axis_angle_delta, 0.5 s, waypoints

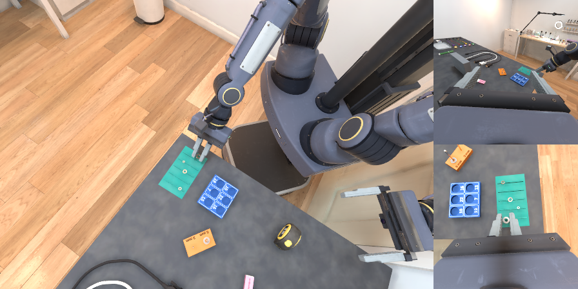R 480 94 826, 40 39 -83, 70 -71 0, 15. L 223 375 1010, 97 -17 -15, -17 -99 1, 110. Camera 553 301 1444, -20 -34 -92, -96 26 11

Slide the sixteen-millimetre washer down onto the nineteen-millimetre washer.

right position: 1.4 9.6 2.9; rotation: -0.03 0.03 1.00 7.9; gripper: 1.0
left position: 0.0 0.1 0.0; rotation: 0.34 -0.94 -0.06 0.1
